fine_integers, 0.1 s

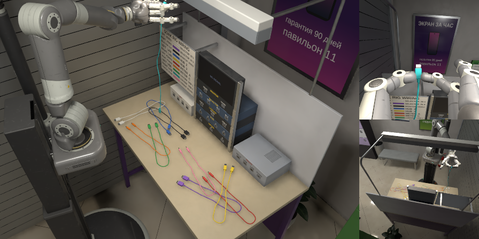R 575 374 707, 97 22 -5, 23 -97 1, 9, tips 0 -19 158, 30 95 177, 0 14 160, -30 100 174. Camera 146 -994 1338, 25 68 -69, 94 -35 0
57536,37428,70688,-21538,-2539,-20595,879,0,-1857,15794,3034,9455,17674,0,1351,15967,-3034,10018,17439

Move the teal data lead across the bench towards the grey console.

57895,36162,72796,-21928,-1497,-21190,0,0,-1162,15425,3034,9513,17631,0,237,15351,-3034,10069,17415
